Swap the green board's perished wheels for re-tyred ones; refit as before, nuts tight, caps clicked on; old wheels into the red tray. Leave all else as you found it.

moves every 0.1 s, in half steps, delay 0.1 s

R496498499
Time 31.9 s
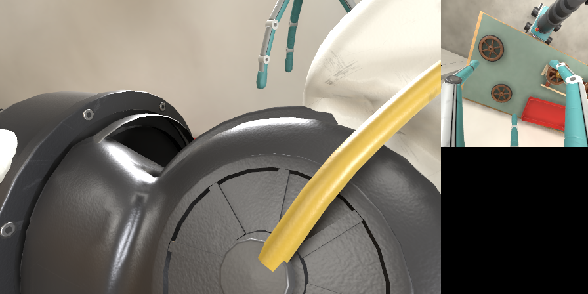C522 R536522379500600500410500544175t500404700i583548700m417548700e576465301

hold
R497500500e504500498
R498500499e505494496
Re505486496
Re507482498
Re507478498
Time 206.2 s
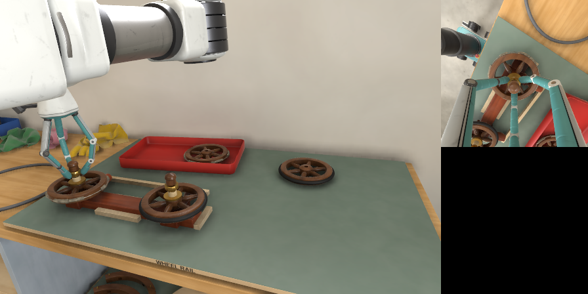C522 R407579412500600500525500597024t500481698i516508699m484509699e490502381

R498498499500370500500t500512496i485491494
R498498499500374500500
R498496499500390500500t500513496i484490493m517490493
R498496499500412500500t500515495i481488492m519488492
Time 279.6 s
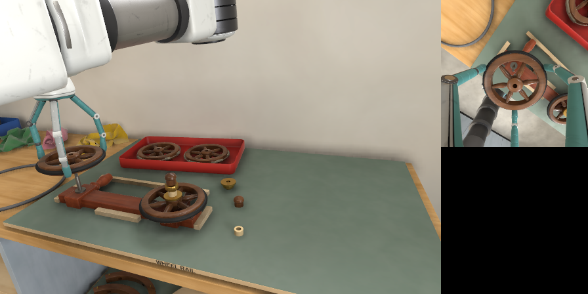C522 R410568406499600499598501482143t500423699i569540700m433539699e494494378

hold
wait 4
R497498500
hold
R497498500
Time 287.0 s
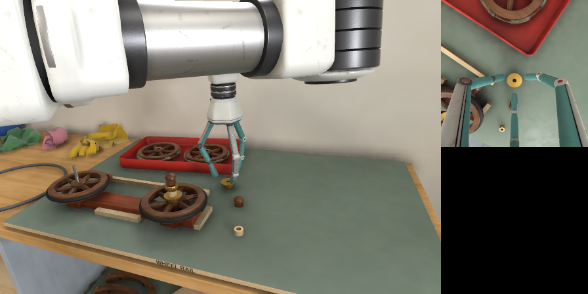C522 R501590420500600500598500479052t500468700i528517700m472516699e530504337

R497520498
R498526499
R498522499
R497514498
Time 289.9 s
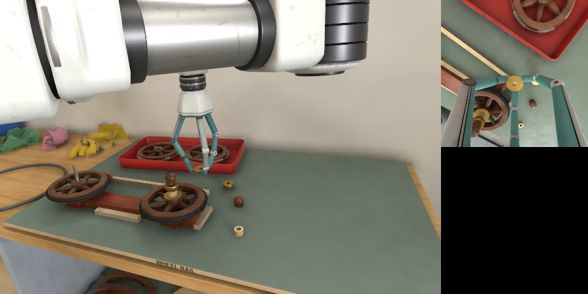C522 R481583417501600501598500479034t500477699i521512699m481512699e527502342

R367464481
R367468481
R366468482
R364470481
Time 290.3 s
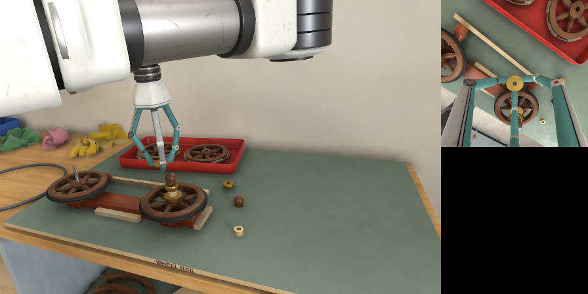C522 R457577414501600500598499479034t500477699i521512699m481512699e520499353

R366472480e437482571
R367474481499500502500
R367476481
R374482481
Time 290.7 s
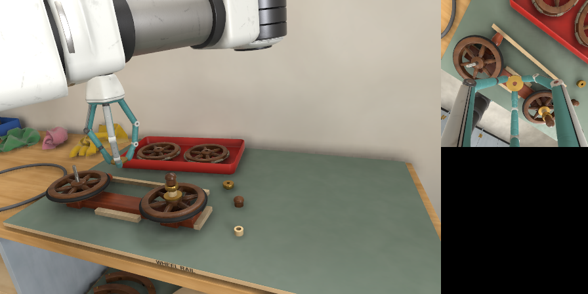C522 R432572410501600500598499479034t500477699i521512699m481512699e509496366

R388488484
R415496487
R444502491
R472502494i490495497m506498499
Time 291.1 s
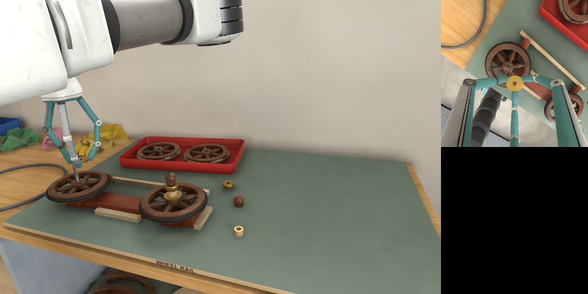C522 R412570407500600500598499479034t500477699i521512699m481512699e495494377

R488500496
hold
hold
Rt500506498i491493497m508497498
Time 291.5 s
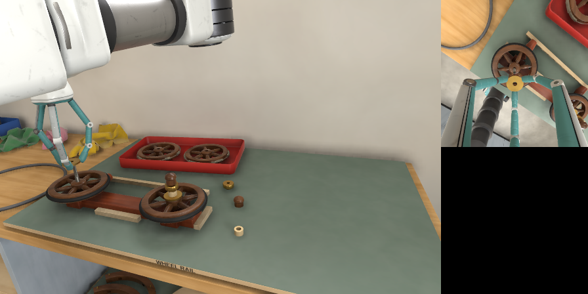C522 R408570407500600500598500479034t500477699i520513699m480512699e492495379

hold
hold
hold
hold
R493498512
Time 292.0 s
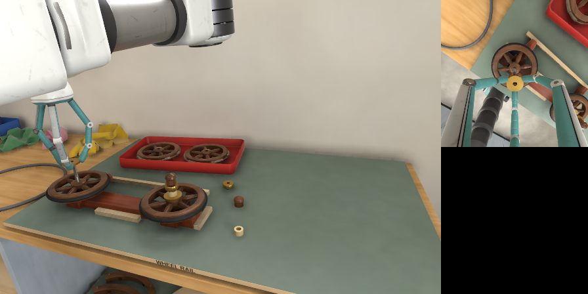C522 R408570407500600500598500479033t500477699i520513699m480512699e493495379

R489500522
R487508528
R488518523
R491528516
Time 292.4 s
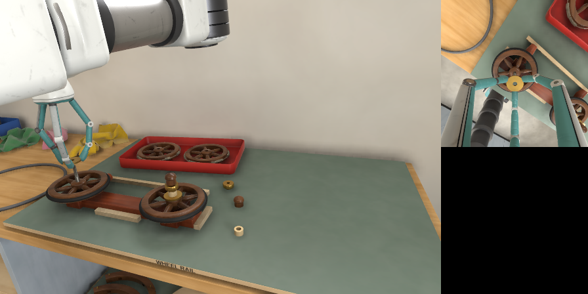C522 R407571411500600499598500479033t500477699i520513699m480512699e491495380

R495532506
R497536500
R497536498
R497536498
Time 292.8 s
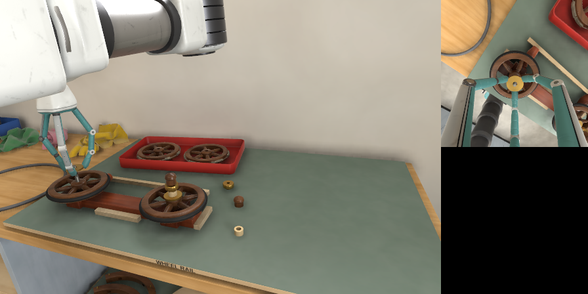C522 R407577412500600499598500479033t500477699i520513699m480512699e489499381

R498534499
R498530499
R497522500
R497512500
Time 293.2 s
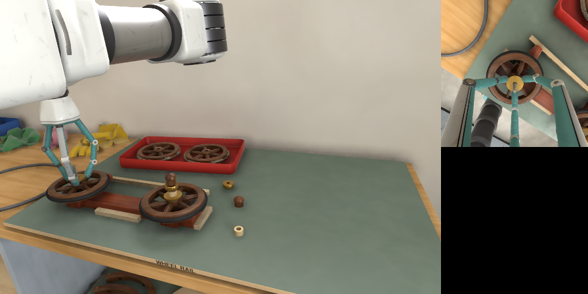C522 R407584412500600500598500479033t500477699i520513699m480512699e489502381

hold
hold
Rt500505499m508498498
hold
Rt500504499i493495497m506498498
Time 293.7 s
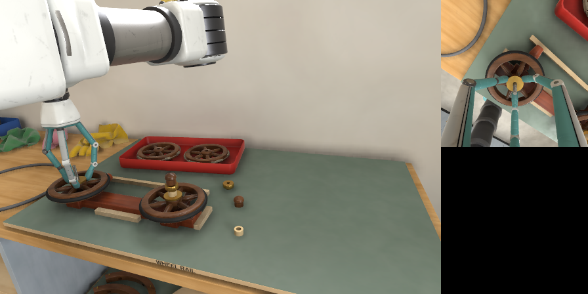C522 R406585412500600500598500479034t500477699i520513699m480512699e489503381

R498498499501502498500t500501500i498498500m502499500
R498498499501504498500t500499500i501500500m499500500
R498498499500504500500t500499500i501501500
R498496499t500498500i502501500m499501500
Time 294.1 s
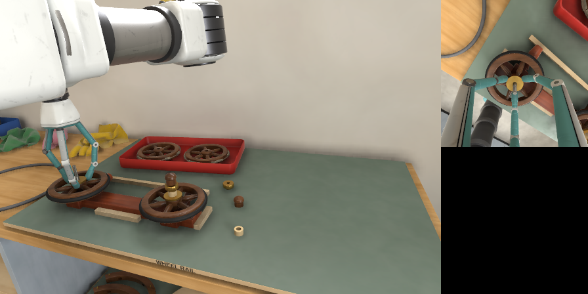C522 R407585412500600500598500478036t500476699i521513699m479513700e489503381

R498476499t500498500i502501500m498502500
R496452499t500495500i505502500m495503500
R496432499t500495500
R501424496
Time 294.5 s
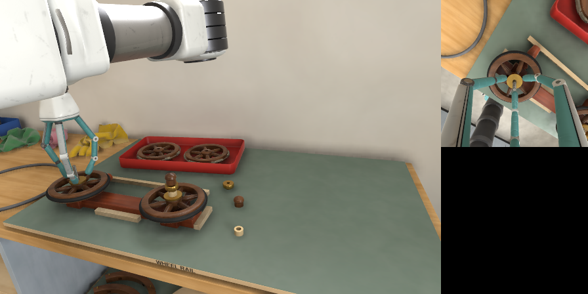C522 R407580412500600500597500477044t500472699i525515699m475515700e489501381

R525434486
R555448476
R587464463e580480443
R608470456e597482423
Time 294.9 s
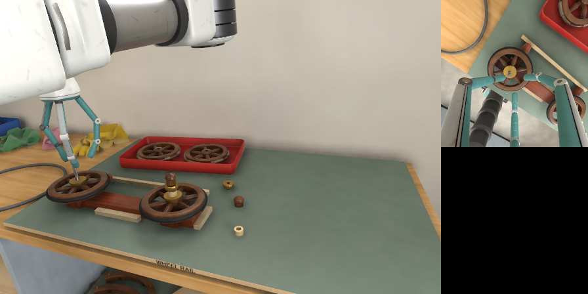C522 R413569410500600500597500477049t500469699i526516699m474516700e494495378

R617476450
R620480450
R618486448
R620490450
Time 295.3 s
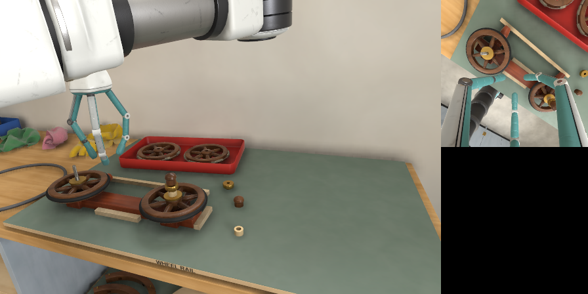C522 R435565401499600501597501477049t500469699i526516699m474516700e512493363

R620494450
R620498450
R620502450e560504373
R620506450
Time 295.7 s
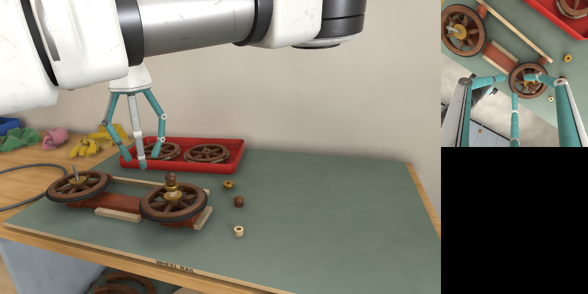C522 R458564392499600500597501477049t500469699i526516699m474516700e527494341

R617512450
R617520450
R614530450
R613542452
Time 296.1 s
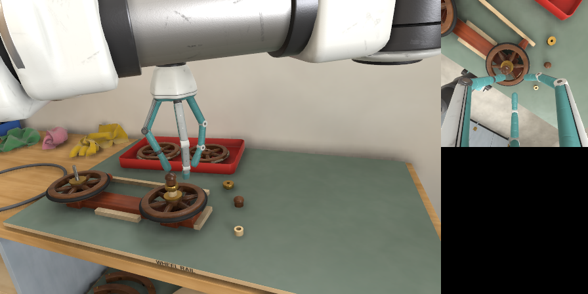C522 R480567383499600500597501477049t500469699i526516699m474516700e536496317

R603558455
R593572462
R570582470
R548586479
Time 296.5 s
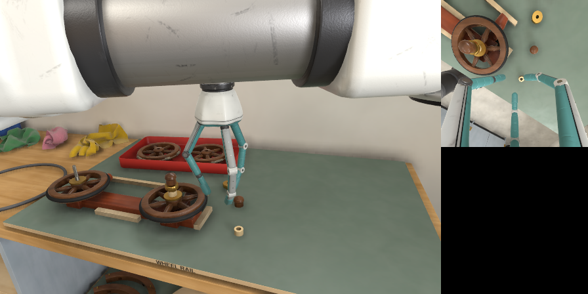C522 R499579375499600500597501477049t500469699i526516699m474516700e538501297

R524572488
R509550494
R501524498
R498508499
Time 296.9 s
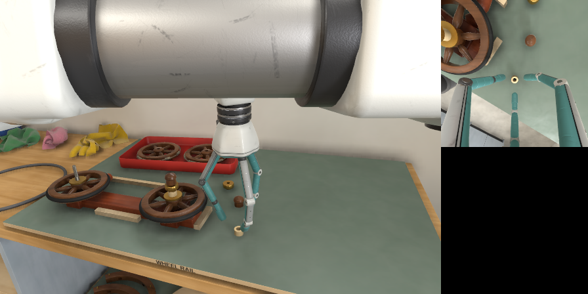C522 R505591373500600500597500477049t500469699i526516699m474516700e538504292

hold
R496498499
hold
hold
hold
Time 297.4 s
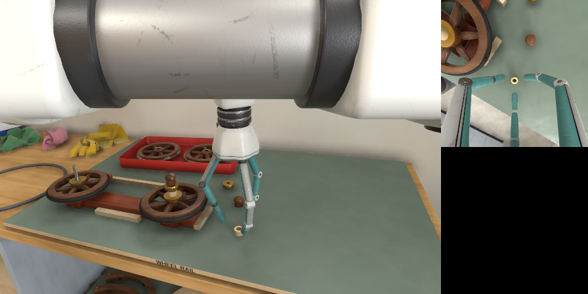C522 R505592373500600500597500477049t500469699i526516699m474516700e538504293

R498510499t500502500i498498500m502498500
R497522498t500505500i496497500m504497500
R497528498m504497500
R497522498t500501500i499500500m501499500
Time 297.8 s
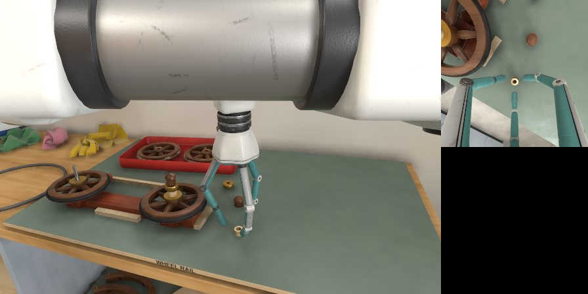C522 R504595373500600500597500477042t500473699i524514699m476514700e538505293

R498512499t500505499i494496498m507496498
Rt500502500i498499500m501499500
Rt500503499i496498499m504498499
Rt500499501i502501501m498501501
